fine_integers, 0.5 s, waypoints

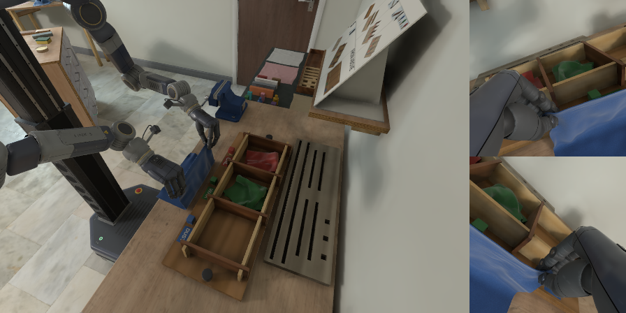R 551 -105 106, 29 -11 -95, 95 -2 30, 0, tips 14 43 124, 24 50 125, 4 50 126, -13 47 122, -27 49 110. L 552 111 105, 26 -41 -87, -95 2 -30, 0, tips 16 -43 124, 24 -52 126, 3 -48 126, -12 -47 122, -28 -49 109. Base. Camera 854 -438 720, -23 64 -74, 94 35 1
55061,-10459,10650,20489,19755,1927,0,1420,4320,12421,2387,4965,12542,448,4985,12620,-1282,4743,12157,-2717,4921,10965,55203,11090,10534,20017,-21807,7583,0,1600,-4345,12427,2410,-5197,12625,299,-4787,12568,-1234,-4710,12199,-2803,-4873,10905,0,0,0

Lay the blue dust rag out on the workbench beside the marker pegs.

48221,-9237,6187,18605,16999,5329,0,1692,6354,11554,1990,3706,11980,486,4212,12212,-1282,4738,12158,-2709,4918,10965,49029,11833,6197,19708,-23919,12292,0,1765,-6364,11557,2033,-3865,12100,468,-4188,12294,-1234,-4704,12200,-2793,-4870,10905,-9,1,0
